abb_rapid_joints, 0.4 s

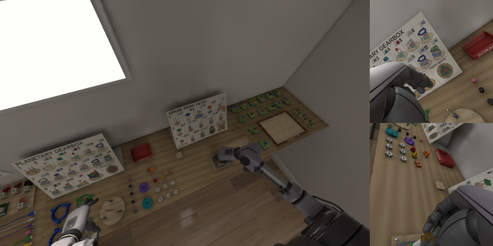R joints -25 37 116 57 -57 -42, 319 -334 104, -1 0 -100, 65 76 -1, 10, tips 15 34 124, 22 60 125, 5 60 125, -11 40 60, -27 38 54. L joints -19 19 133 11 -76 14, 369 319 220, 0 0 -100, -100 0 0, 96, tips 15 12 123, 26 -105 124, 5 -106 125, -16 -106 122, -40 -102 103. Torso joints 711. Base. Head -28 58. Camera 221 -32 910, 47 -25 -85, -47 -88 0
T_ROB_R: MoveAbsJ [-25.0,36.9,115.7,56.6,-57.3,-41.7], vmax, fine, tool0;
T_ROB_R: g_MoveTo 10.3;
T_ROB_R: Set_thumb [14.9,34.5,123.9];
T_ROB_R: Set_index [21.6,59.7,125.2];
T_ROB_R: Set_middle [5.0,59.8,124.8];
T_ROB_R: Set_ring [-11.5,40.3,59.7];
T_ROB_R: Set_little [-27.2,37.8,54.2];
T_ROB_L: MoveAbsJ [-19.0,19.3,133.3,11.0,-76.1,13.5], vmax, fine, tool0;
T_ROB_L: g_MoveTo 96.0;
T_ROB_L: Set_thumb [15.0,12.0,123.1];
T_ROB_L: Set_index [25.9,-105.4,124.4];
T_ROB_L: Set_middle [5.0,-106.2,125.3];
T_ROB_L: Set_ring [-16.1,-106.3,121.7];
T_ROB_L: Set_little [-39.7,-102.0,103.2];
Set_torso [711.3];
Set_base [0.0,0.0,0.0];
Set_head [-28.0,58.0];

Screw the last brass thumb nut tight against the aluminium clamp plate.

T_ROB_R: MoveAbsJ [-29.9,16.8,118.9,8.7,-51.4,10.0], vmax, fine, tool0;
T_ROB_R: g_MoveTo 0.0;
T_ROB_R: Set_thumb [16.8,46.4,120.4];
T_ROB_R: Set_index [21.1,53.4,123.3];
T_ROB_R: Set_middle [5.0,55.7,123.0];
T_ROB_R: Set_ring [-11.6,42.1,56.3];
T_ROB_R: Set_little [-27.3,39.3,51.6];
T_ROB_L: MoveAbsJ [-18.9,18.8,133.3,10.8,-76.1,13.2], vmax, fine, tool0;
Set_base [0.1,0.0,0.0];
